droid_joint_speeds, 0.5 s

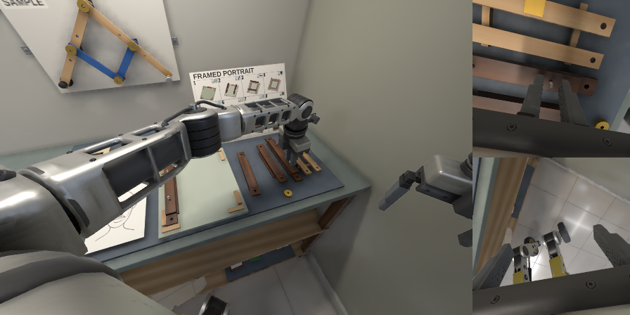R joints 97 61 -92 119 -85 92 -109, 379 -239 176, 0 0 -100, -22 -97 0, 110. L joints 76 -1 -81 39 76 -77 -12, 590 7 49, 9 -11 -99, -78 -63 0, 22. Torso joints 401. Base. Head 21 44. Camera 116 30 478, 67 26 -70, 36 -93 0

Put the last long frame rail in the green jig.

[0.00, 0.00, 0.00, 0.00, 0.00, 0.00, 0.00, 0.00, -0.02, 0.00, -0.01, 0.00, -0.02, 0.03, 0.01, 1.00, 0.000, 0.000, 0.000, 0.000, 0.00, 0.00]
